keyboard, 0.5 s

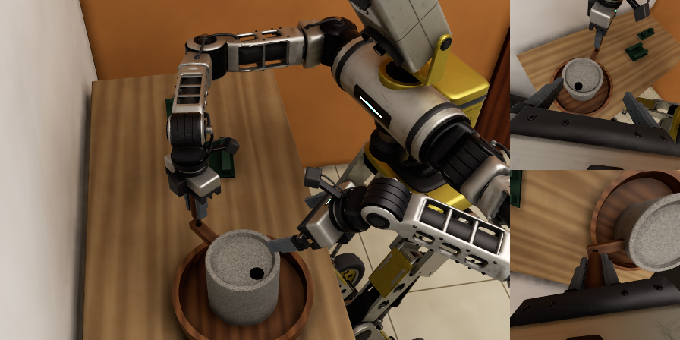R -113 911 763, 1 100 -1, 68 -2 -74, 23. L 71 804 640, -57 72 40, 58 2 81, 110. Base. Camera 1091, 0 72 69, 100 0 0

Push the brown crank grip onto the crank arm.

R> f8 s1 x23
